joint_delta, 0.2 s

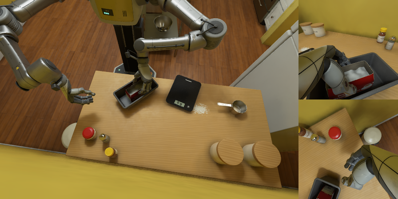R joints 81 47 -78 78 -75 65 -76, 651 -23 142, -26 78 -57, 43 -44 -79, 26, tips 15 29 134, 25 71 135, 6 72 135, -11 72 131. L joints 65 66 -73 136 -148 88 -37, 528 194 74, 36 -37 -86, -71 -70 0, 56, tips 12 -8 134, 25 -80 136, 6 -80 136, -11 -82 131. Torso joints 763. Camera 917 312 798, -41 -5 -91, -14 99 0

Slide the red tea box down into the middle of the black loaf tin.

R500500500499500500500499t500500500i500500500m500500500 L500501500499501498500487t500500500i500500500m500500500r500501500
